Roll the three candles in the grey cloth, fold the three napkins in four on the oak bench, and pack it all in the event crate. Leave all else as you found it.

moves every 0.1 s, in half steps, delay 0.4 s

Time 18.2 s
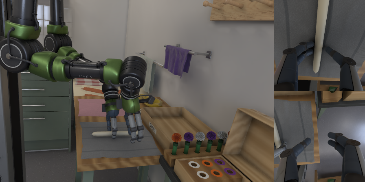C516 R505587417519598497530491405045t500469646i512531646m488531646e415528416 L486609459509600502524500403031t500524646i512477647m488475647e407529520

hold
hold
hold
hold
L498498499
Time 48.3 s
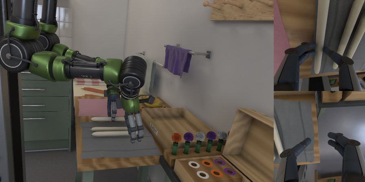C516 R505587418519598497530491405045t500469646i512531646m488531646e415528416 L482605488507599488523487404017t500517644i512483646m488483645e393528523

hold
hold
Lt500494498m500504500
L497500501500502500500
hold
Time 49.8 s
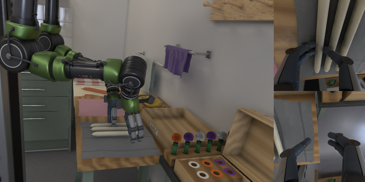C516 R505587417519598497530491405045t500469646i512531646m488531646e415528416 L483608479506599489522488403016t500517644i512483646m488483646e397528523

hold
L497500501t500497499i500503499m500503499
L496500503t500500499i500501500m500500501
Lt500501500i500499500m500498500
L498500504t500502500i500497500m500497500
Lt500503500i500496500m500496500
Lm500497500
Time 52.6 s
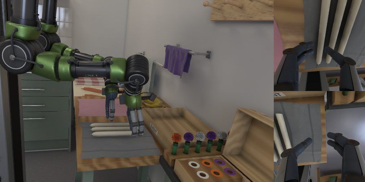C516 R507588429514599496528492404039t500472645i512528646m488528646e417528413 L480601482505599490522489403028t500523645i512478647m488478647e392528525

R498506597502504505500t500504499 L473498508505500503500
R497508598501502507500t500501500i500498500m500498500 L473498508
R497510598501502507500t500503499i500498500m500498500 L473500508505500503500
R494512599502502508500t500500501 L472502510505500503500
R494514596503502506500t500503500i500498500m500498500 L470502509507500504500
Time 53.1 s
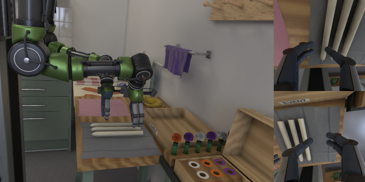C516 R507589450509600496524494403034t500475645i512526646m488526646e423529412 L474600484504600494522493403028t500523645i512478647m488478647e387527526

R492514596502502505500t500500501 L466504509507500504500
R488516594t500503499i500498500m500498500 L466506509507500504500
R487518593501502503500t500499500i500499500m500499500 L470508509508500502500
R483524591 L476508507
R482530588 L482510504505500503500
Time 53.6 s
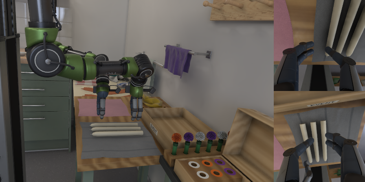C516 R507592472503600496523496403029t500477645i512523646m488523646e433529415 L468600486501600498522498402028t500523645i512478647m488478647e383526527

R482538572502500501500 L490512502
R486542551 L496514500
R490542527 L498514499
R496536512 L498512499
R497522501
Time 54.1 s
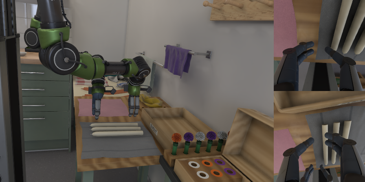C516 R504597492501600496522496403028t500477645i512522646m488522646e441528422 L463602488499600503522503403028t500523645i512478647m488478647e380525530

R498510499
hold
hold
hold
hold
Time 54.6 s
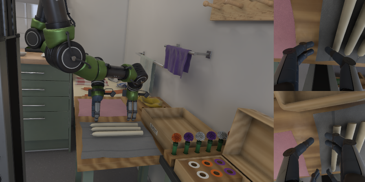C516 R503605497501600496522496403028t500477645i512522646m488522646e444527426 L463605488499600503522503403028t500523645i512478647m488478647e381525529

hold
R498498499
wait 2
L498502499
R498502499 L498504499
R498504499 L499506497
R499508497 L499508497501500498500
R499510497 L499512497
R500512496 L497514496
R500512496 L497512496
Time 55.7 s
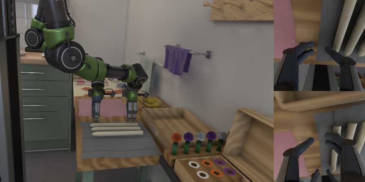C516 R502605497501600496522496403028t500477645i512522646m488522646e444527426 L463605488499600503522503403028t500523645i512478647m488478647e381525529

R500508496 L498508495
R498504495 L500504496
R499500493 L499502493
R499500488 L500500491
R500500487 L500500487
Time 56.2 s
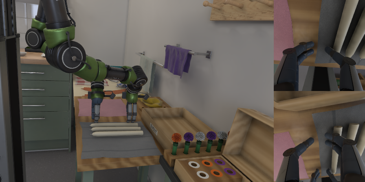C516 R502608497501600496522496403028t500477645i512522646m488522646e444527426 L463608488499600504522504403028t500523645i512478647m488478647e381525530

R500500487 L503500486
R501500485 L503500486
R501500485 L503500486
R501500485 L500500487
R503498486 L500498487
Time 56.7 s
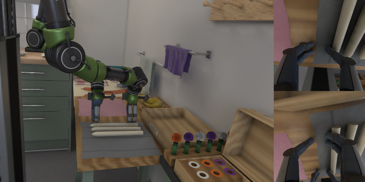C516 R503608495501600496522496403028t500477645i512522646m488522646e444527425 L463609486499600504522504403028t500523645i512478647m488478647e382525530

R502498488 L500498487
R501498489 L501500489
R499500493 L499500493
hold
hold
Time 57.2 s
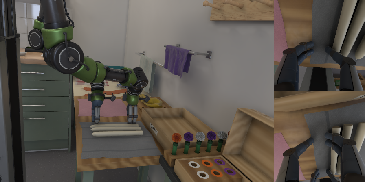C516 R503608492501600496522496403028t500477645i512522646m488522646e443527424 L464609483499600504522504403028t500523645i512478647m488478647e384526530

hold
L498500499
R498500499 L498502499
R498502499 L498504499
R498504499 L500504500
L500504500
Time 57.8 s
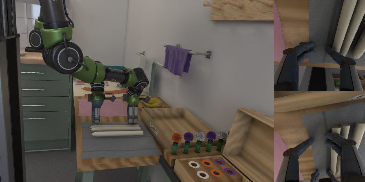C516 R504608491501600496522496403028t500477645i512522646m488522646e443527424 L464609482499600504522504403028t500523645i512478647m488478647e385526530

Ri500500501m500500501 L498504499
R501502498 L498504499
Rm500501501 Lt500501501
R499504497m500499500 Li500501500m500501500
Rt500504499i500496499m500497499 L498504499t500497499i500504499m500504499
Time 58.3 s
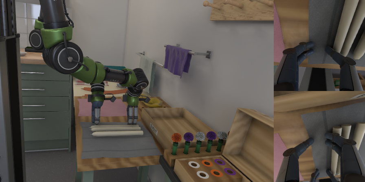C516 R504609491501600496522496403028t500477645i512522646m488522646e443527424 L464609482499600503522503403028t500523645i512478647m488478647e385526530

Rt500509498i500493498m500493498 L499504497t500491497i500508498m500508498
R498502495t500516494i500487496m500488496 Lt500484494i500513496m500513496
R499502493t500515494i500488496m500488496 L500502496t500485494i500512496m500512496
Rt500516493i500486495m500486495 L500500496t500484493i500513495m500513495
R500500496t500508498i500492498m500492498 L498500495t500509505i500494503m500494503
Rt500490506i500506504m500506504 L498500495t500506505i500497503m500497503
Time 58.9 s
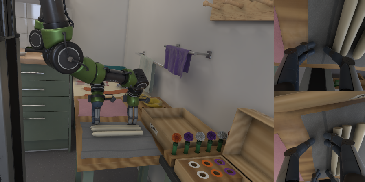C516 R504610491501600496522496403018t500483644i512518646m488518645e443527424 L464610482499600503522503403017t500517643i512483645m488483645e386526530

R500500496t500494505i500503503m500504503 Lt500509506i500495504m500495504
R500502496t500504499i500495499m500496499 L500500496t500501501i500500501m500500501
R498504495t500510496i500491497m500491497 L500502496t500491496i500508497m500508497
R498504495t500517491i500486494m500485494 L500504496t500482491i500516493m500515493
R498502495i500488495 L500504496t500482490i500515493m500515493
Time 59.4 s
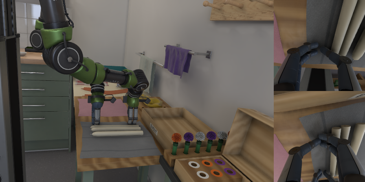C516 R504610490501600496522496403000t500492642i512509644m488509644e443527423 L464610481499600504522504403005t500511643i512488645m488489645e386526530

R500502496t500513493 L500500496t500488493i500511495m500511495
R500502496i500489495m500490495 L498500495t500489495i500510496m500510496
R498498499t500493506i500504504m500504504 L498500499
Rt500494506i500503504m500503504 Lm500510496
Rt500496504i500502503m500502503 Lt500489494i500511495m500511495
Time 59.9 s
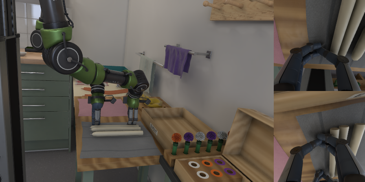C516 R504610489501600496522496403000t500498640i512503643m488503643e443527423 L464611480499600504522504403000t500501639i512496642m488496642e387526530

Rt500500503i500498502m500498502 Lt500488494
Rt500501502i500497501m500497501 Li500511495m500511495
Rt500502502i500497501m500497501
Rt500505498i500495498m500495498 Lt500488493i500512495m500512495
Rt500515492i500487494m500487494 L499500502
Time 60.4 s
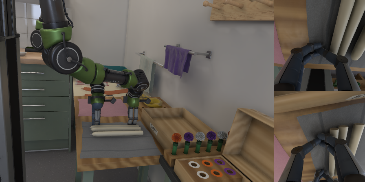C516 R504610489501600497522497403000t500496644i512504646m488504646e443527423 L464610480499600504522504403000t500501640i512497643m488497643e387526530

R496506498497500501500t500521487i500481490m500481490
R496500500496500500500t500517490i500485492m500486492 L498498499t500487493i500512494m500512494
R495496502494500499500t500507496i500493496m500493496 L498496499
R496494503t500490501i500508500m500508500 L498494499
Ri500506500m500506500 L498492499
R499496502498500499500t500489501i500510500m500509500 L498492499
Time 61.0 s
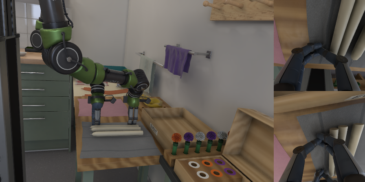C516 R505610489501600496522496403000t500499644i512502646m488502646e443527423 L464610480499600504522504403000t500501640i512497644m488498643e387526530

R497498501t500489501i500511501m500510501 L498492499
Lm500513494
hold
Ri500502500 Li500513494
Rt500501500i500499500 Lt500491495i500509496m500509495
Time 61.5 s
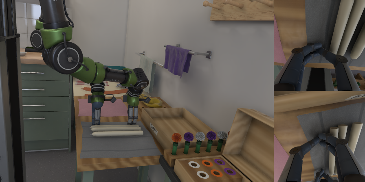C516 R504609489501600493522493403001t500490645i512508646m488508646e443527424 L464609480499600504522504403000t500500640i512497644m488497644e387526530

Rt500501500i500499500 Lt500496498i500504498m500504498
R498498499502500501500t500500501i500501500m500501500 L497498501t500498499i500503499m500502499
R500498500504500500500t500499500i500501500 Lt500503501i500499500m500499500
R500496500t500498500i500502500m500502500 L498496504t500511503i500492502m500492502
R500496500504500500500 Lt500513503i500489502m500489502
Rt500498500i500503500m500503500 L498498504t500513503i500488502m500488502
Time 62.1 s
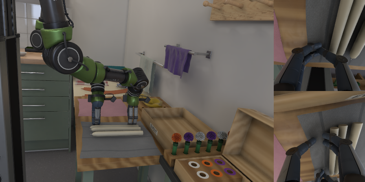C516 R504609489502600493522493403015t500483645i512515647m488516647e443527424 L464609480499600504522504403000t500501641i512497644m488497644e386526530

R499498502t500498500i500502500 Li500493501m500493501
R499500502502500501500t500497500i500503500m500503500 L496500503t500506501i500494500m500494500
Rt500498500m500502500 L496500503i500497500
R497500501t500498500i500503500m500503500 L498500504t500504500i500495500m500495500
L498500504t500503500i500497500m500497500
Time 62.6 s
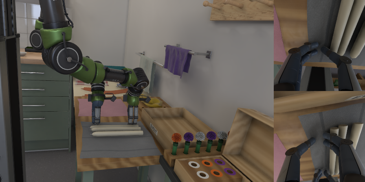C516 R504608489501600496522495403019t500481646i512518647m488518647e443527423 L464608481499600504522504403010t500514644i512487646m488487646e386526530

Rt500498500i500502500m500503500 Lt500503500i500496500m500497500
R497500501 L496500503m500498500
Rt500498500i500501500m500502500 Lt500502500m500498500
L499502502m500498500
Li500499500
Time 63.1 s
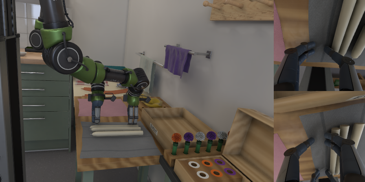C516 R504608490501600496522496403026t500478646i512521647m488521647e443527423 L464608481499600504522504403024t500521645i512480647m488480647e385526530

Rm500501500
hold
Rm500501500
hold
Rm500501500
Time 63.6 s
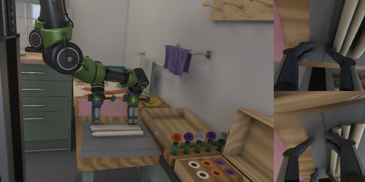C516 R504609490501600496522496403030t500476646i512522647m488523647e443527423 L464609482499600504522504403029t500523645i512478647m488477647e385526530

R500500500 L497500501
R500504500 L497502501
R498506499 L498504499
R498508499 L498506499
R498510499 L498506499
L498508499
R497506496 Lt500501501
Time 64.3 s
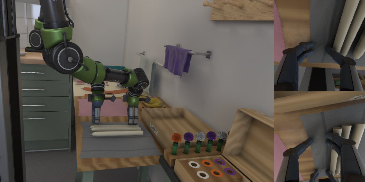C516 R504609490501600496522496403030t500476646i512522647m488523647e443527424 L464609482499600504522504403029t500524645i512477647m488477647e385526530

Lt500502501
L497504501
Lt500503502
Rt500498501 L497506501
Lt500504502
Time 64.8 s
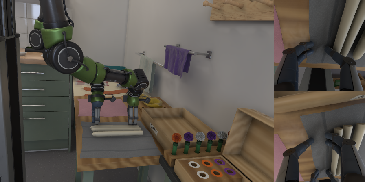C516 R504609491501600497522497403029t500477645i512522647m488523646e443527424 L464609482500600503522503403028t500522645i512477647m488477647e386526530

hold
Rm500500501
Rt500498501 Lt500505501
hold
Rm500500499 Lt500506501
hold
Rt500499501m500499500 Lt500502501i500501500m500501500
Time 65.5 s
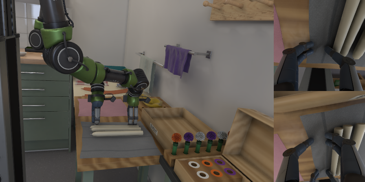C516 R504609491501600497522497403029t500476645i512522647m488523647e443527424 L464609482500600503522503403028t500522645i512477647m488477647e385526530

R498506495 L498506499
Rt500501500i500498499 L499504497t500497499i500504499m500504499
Rt500505499i500495499m500497499 Lt500492498i500508498m500507498
R498506495t500502500i500499500m500499500 L499506497t500489496i500510497m500510497
R498506495 Lt500491498i500507498m500507498
L498504499t500497500i500503500m500503500
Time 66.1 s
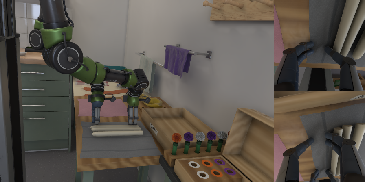C516 R504609490501600497522497403029t500476646i512522647m488522647e443527424 L464609482500600503522503403027t500522645i512478647m488478647e385526530

Lt500501502i500500501m500500501
Rm500501500 L497504501t500503502i500499501m500499501
Rt500499500 Lm500499501
R497508496t500499501 L497506501i500498501m500498501
Lt500504502
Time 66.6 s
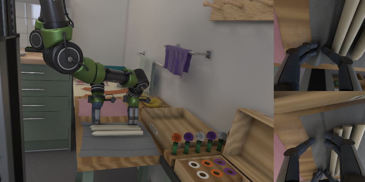C516 R504609490501600497522497403025t500479645i512521647m488520647e443527424 L464610481499600503522503403009t500513642i512487644m488486644e386526530

R497506496t500501500i500498500m500499500
Rt500500501i500499500m500500501 L498506499t500506502i500496501m500496501
R498506495t500501500m500499500 Lt500507503i500495502m500495502
Rt500505499i500497499m500497499 L499506497
R499508493t500509497i500494498m500494498 L499506497
Rt500512496i500491497m500492497 Lt500507502
R498504495i500492498m500493498 L497506496t500505502i500499501m500499501
R498504495t500506498i500494499 L497506496i500499501
